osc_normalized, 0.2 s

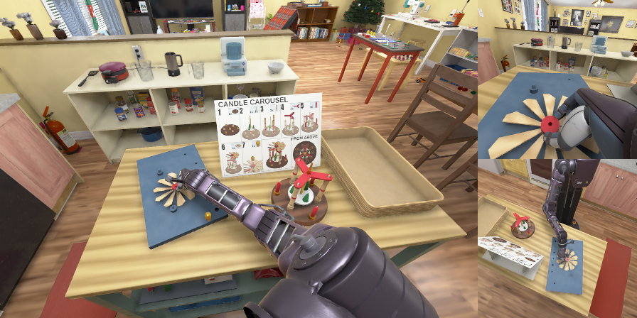R 615 -210 42, 38 43 -82, 74 -67 -1, 16, tips 13 17 104, 13 56 105, 6 37 55, -8 34 50, -18 33 45. Base. Head -43 44. Camera 111 -59 640, 52 -49 -70, -69 -73 0

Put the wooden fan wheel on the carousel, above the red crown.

[0.000, 0.000, 0.033, 0.000, 0.000, 0.000, 0.98, 0.000, 0.000, 0.000, 0.000, 0.000, 0.000, 0.000, 0.000, 0.000, 0.000, 0.000, 0.000, 0.000, 0.000, 0.000, 0.000, 0.000, 0.000, 0.000, 0.000]
